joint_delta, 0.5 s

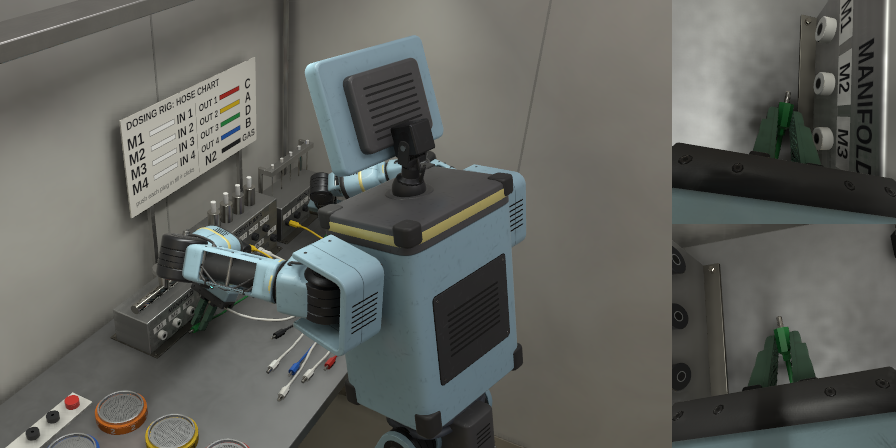R joints 93 31 -102 63 58 -78 109, 618 -364 24, 19 -47 -86, -92 -39 1, 15. L joints 103 25 -118 91 -107 88 -10, 487 243 26, 5 51 -86, 98 13 13, 15. Torso joints 488. Base. Camera -768 1066 1218, 59 -62 -51, -70 -71 4

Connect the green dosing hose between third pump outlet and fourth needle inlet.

R515509507524504478501485 L521502505518514514503485
